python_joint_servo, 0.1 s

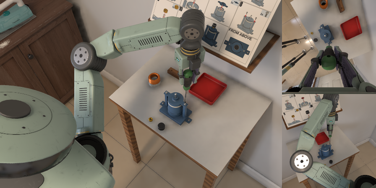R joints -48 118 66 95 60 110 -121, 665 -48 280, 0 3 -100, 90 -44 -1, 31. Torso joints 597. Base. Camera 140 -396 1064, 38 45 -81, 66 -74 -10
arm.servo_j([-0.842, 2.052, 1.159, 1.651, 1.044, 1.916, -2.116])
arm.gripper.move(0.031)
torso.move(0.597)
base.move(0.000, 0.000, 0.000)

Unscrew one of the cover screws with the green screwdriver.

arm.servo_j([-0.812, 1.977, 1.092, 1.666, 1.109, 1.978, -1.648])
arm.gripper.move(0.001)
